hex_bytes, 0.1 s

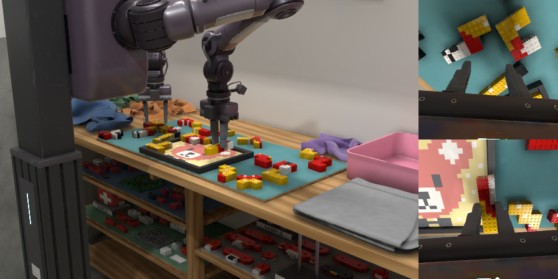R 20 455 1550, 0 100 0, 71 0 -71, 22. L -193 468 1878, 0 100 0, 100 0 9, 53. Base. Camera 538, -1 28 96, 100 2 0

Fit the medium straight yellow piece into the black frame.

7EF76F8027F880A5DBFFF9418128097FF7F9664768800800800
